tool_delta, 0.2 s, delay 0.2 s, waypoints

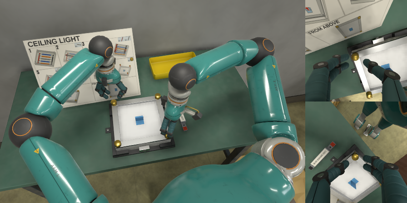R 73 612 334, -4 100 -9, -46 -10 -88, 33, tips 0 -26 146, 12 24 147, -12 24 147. L -151 629 488, 1 100 0, 98 0 -18, 33, tips 0 26 145, 12 -24 146, -12 -24 146. Base. Camera 738, 1 81 59, 100 -1 0

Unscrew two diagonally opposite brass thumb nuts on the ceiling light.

R500500500509499499499t500500500i500500500m500500500 L500499500500500500501t500500499i500500500m500500500 B500500500
